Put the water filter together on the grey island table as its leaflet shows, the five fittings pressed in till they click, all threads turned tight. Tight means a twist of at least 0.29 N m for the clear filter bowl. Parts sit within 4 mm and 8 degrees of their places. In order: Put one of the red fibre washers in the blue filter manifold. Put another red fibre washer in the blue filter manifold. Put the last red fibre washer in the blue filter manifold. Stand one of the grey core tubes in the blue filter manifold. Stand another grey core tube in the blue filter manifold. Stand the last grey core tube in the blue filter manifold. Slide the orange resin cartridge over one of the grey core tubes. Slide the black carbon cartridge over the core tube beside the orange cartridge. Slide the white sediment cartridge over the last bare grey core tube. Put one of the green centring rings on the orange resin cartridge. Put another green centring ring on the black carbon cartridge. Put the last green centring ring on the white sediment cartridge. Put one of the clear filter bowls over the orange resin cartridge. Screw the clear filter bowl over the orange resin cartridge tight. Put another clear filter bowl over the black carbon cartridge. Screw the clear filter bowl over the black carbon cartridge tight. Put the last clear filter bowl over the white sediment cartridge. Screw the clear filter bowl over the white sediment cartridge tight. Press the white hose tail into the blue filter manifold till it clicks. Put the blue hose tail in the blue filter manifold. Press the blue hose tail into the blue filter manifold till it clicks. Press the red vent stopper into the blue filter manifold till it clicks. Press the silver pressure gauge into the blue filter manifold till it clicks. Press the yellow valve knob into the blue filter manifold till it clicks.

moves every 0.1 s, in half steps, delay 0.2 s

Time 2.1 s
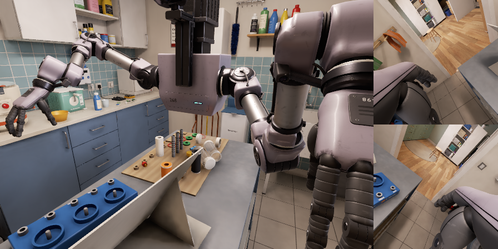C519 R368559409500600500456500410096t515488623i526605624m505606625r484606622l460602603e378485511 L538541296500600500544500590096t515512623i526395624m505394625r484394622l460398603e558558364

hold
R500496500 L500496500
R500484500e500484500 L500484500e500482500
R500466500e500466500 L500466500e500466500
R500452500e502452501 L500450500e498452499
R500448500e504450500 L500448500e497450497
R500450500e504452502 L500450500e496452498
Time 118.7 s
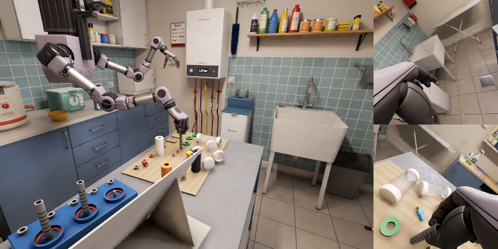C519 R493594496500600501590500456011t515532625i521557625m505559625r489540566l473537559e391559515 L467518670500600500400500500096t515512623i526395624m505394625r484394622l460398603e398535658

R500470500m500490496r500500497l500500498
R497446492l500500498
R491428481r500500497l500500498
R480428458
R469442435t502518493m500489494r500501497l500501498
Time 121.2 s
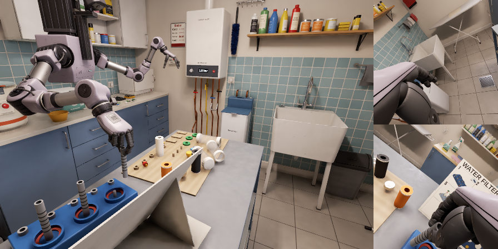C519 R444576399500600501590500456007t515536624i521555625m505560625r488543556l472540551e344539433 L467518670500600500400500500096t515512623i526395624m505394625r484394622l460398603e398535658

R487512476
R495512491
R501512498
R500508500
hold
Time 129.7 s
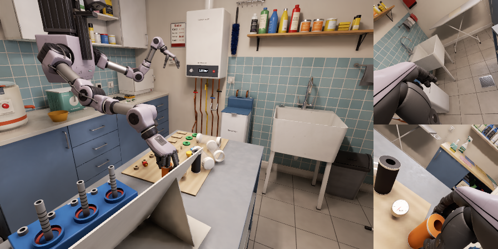C519 R481600413500600500590500456034t515521624i523571625m505569625r489540562l473538557e392543467 L467518670500600500400500500096t515512623i526395624m505394625r484394622l460398603e398535658

R500496500t501515497i499492499m500492498r500501497l500500498
R500486500l500501498
R500470500
R501442498r500501498l500501498
R501416498502500501500
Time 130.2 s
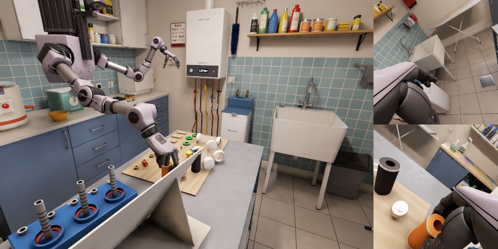C519 R481598413500600500590500456033t515521624i523570626m505568625r488541558l473538553e392543467 L467518670500600500400500499096t515512623i526395624m505394625r484394622l460398603e398535658

R501398498t501517497i499491498m500491497l500501498
R499388497500502500500t501519495i499490497m500490496r500501499
R489388490498504499500t501521495i499489497m500489496l500501499
R474392479498508499500
R451414459495514497500
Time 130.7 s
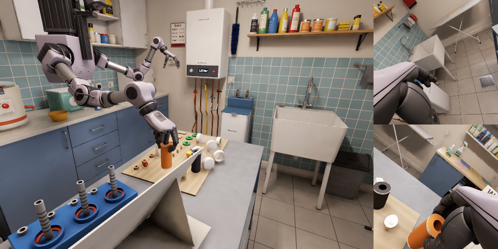C519 R481575412500600500589499455033t515521624i522569625m505568625r488542556l472539551e390542464 L467518670500600500400500500096t515512623i526395624m505394625r484394622l460398603e398535658

R434440447493520497500
R426470441490524498500
R429486443490524498500
R447498458492516498500
R464500472496510500500
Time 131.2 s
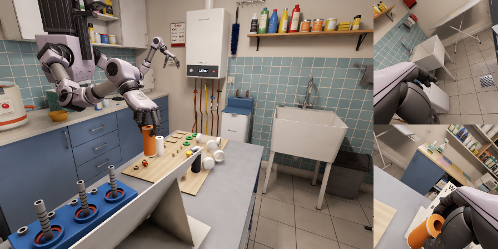C519 R466558400503600492581493441033t514521624i522569625m505568625r488543556l472540551e380543453 L467518670500600500400500500096t515512623i526395624m505394625r484394622l460398603e398535658

R484500488
R495498496500502500500
hold
hold
B501500499
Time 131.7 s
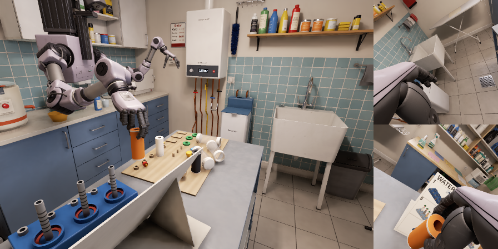C519 R460558395502599489577491436033t514521624i522569625m505568625r488543556l472540551e371544447 L467518670500600500400500499096t515512623i526395624m505394625r484394622l460398603e398535658

B507501490
B520503474
B534506457
Rt503521494 B545507444
B551507435
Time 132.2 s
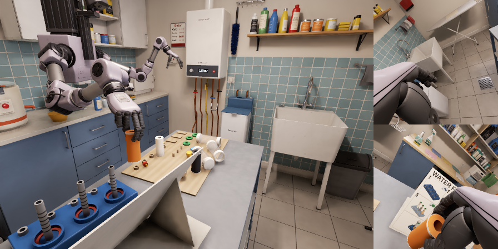C519 R456558389502599489573491433033t514521624i522569625m505568625r488543556l472540551e371544446 L477518664500600500400500504096t515512623i526395624m505394625r484394622l460398603e404535656

B552507434
B547507439
B539506450
B526504466
B512501485
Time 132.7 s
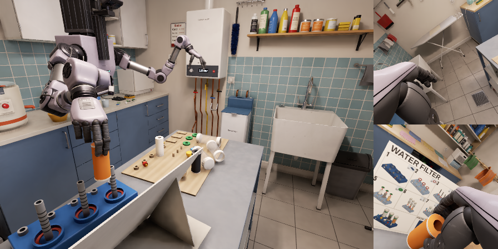C519 R440558365500599489557491418033t515521624i522569625m505568625r488543556l472540551e369544440 L521518629500600500404500527096t515512623i526395624m505394625r484394622l460398603e448535637

hold
hold
hold
hold
hold
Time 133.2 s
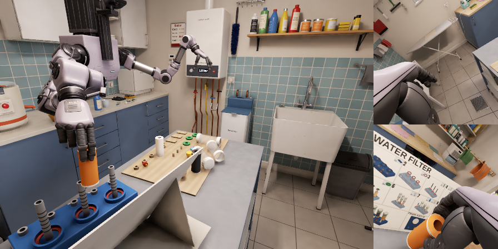C519 R436558361499599489553491416033t515521624i522569625m505568625r488543556l472540551e368544438 L528518621500600500405500531096t515512623i526395624m505394625r484394622l460398603e459535630

R489500495498504499500
R474500490496508500500
R449500481493512501500t501521495
R429498473490518502500
R418498468488522501500
R418500468488522503500
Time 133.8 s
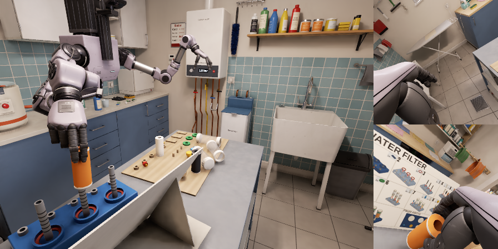C519 R431558359498599486549489413033t515521624i522569625m505568625r488543556l472540551e362544436 L528518621500600500405500531096t515512623i526395624m505394625r484394622l460398603e459535630

R436504477492518503500
R457506484495512502500
R479510493497506501500
R491512496
R498510499
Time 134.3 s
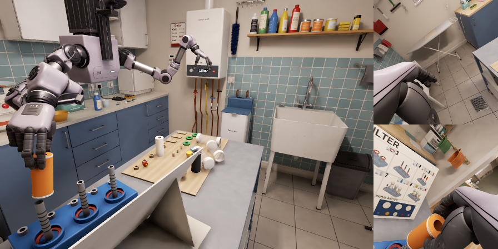C519 R413559352493597479534482408033t515521624i522569625m505568625r488543556l472540551e344539432 L528518621500600500405500531096t515512623i526395624m505394625r484394622l460398603e459535630

R500506500
hold
hold
hold
hold
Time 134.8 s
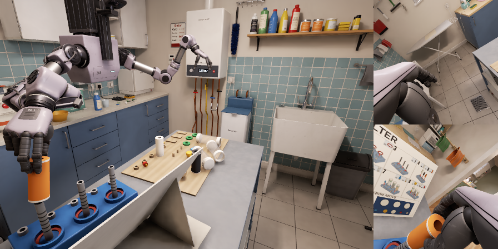C519 R411561352493597478533482407033t515521624i522569625m505568625r488543556l472540551e343540432 L528518621500600500405500531096t515512623i526395624m505394625r484394622l460398603e459535630

R500502500498500499500
R498504499
R497504501498500499500
R497504501
R498506499498500499500
R498504499
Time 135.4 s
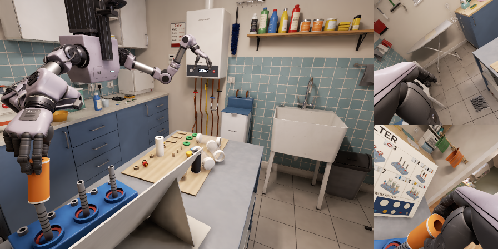C519 R411562352493597477533480408033t515521624i522569625m505568625r488543556l472540551e341540432 L528518621500600500405500531096t515512623i526395624m505394625r484394622l460398603e459535630

R500504500
hold
R499502497
hold
R500500496
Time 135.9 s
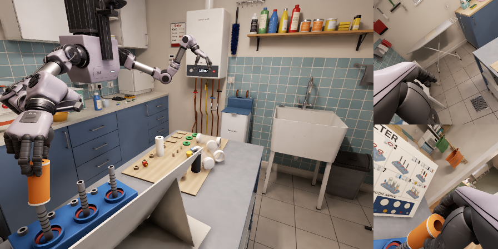C519 R411563352494597476533480408033t515521624i522569625m505568625r488543556l472540551e340540433 L528518621500600500405500531096t515512623i526395624m505394625r484394622l460398603e459535630

R500500496
R498500495505500498500
R497500492511500496500
R497500488513500495500
R497502488513500495500
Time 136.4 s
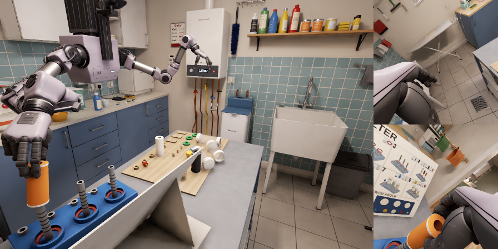C519 R411563351494598479533482407033t515521624i522569625m505568625r488543556l472540551e341540433 L528518621500600500405500531096t515512623i526395624m505394625r484394622l460398603e459535630

R495504487515500496500
R497504488515500496500
R496504489512500497500
R498506490512500497500
R497506492510500498500
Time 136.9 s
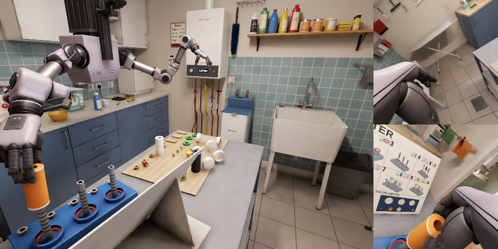C519 R410565348499600492532493406033t515521624i522569625m505568625r488543556l472540551e345537431 L528518621500600500405500531096t515512623i526395624m505394625r484394622l460398603e459535630

R500504496505500498500
R499502497
hold
hold
hold
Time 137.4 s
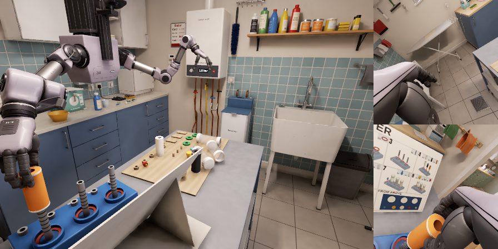C519 R409566347500600498532498405033t515521624i522569625m505568625r488543556l472540551e348537431 L528518621500600500405500531096t515512623i526395624m505394625r484394622l460398603e459535630

R500508500
R500518500
R500532500
R500544500501500498500
R500554500
R500556500
